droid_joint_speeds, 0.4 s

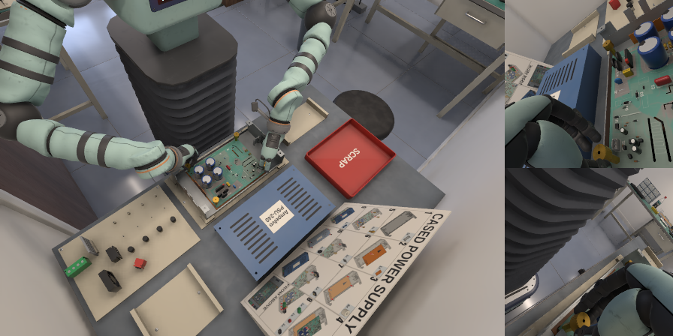R joints 21 55 -38 107 112 -83 -46, 329 -211 47, 0 -1 -100, -24 97 -1, 8, tips 6 28 104, 18 47 105, 3 50 105. L joints 58 28 -72 87 62 -54 36, 468 -26 54, -1 0 -100, -60 80 1, 19, tips 12 -23 105, 18 -55 106, 3 -55 105. Torso joints 323. Base. Camera 699 -352 731, -31 37 -88, 65 75 8

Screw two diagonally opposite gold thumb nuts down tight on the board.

[-0.22, 0.04, 0.12, 0.18, -0.41, 0.40, 0.47, 1.00, 0.006, 0.002, -0.001, 0.000, 0.000, 0.000, 0.000, 0.000, 0.000, -0.16, -0.12, 0.11, 0.07, -0.46, -0.42, 0.86, 0.76, 0.000, 0.000, 0.000, 0.000, 0.000, 0.000, 0.000, 0.000, 0.000, 0.001, 0.000, 0.000, 0.002]
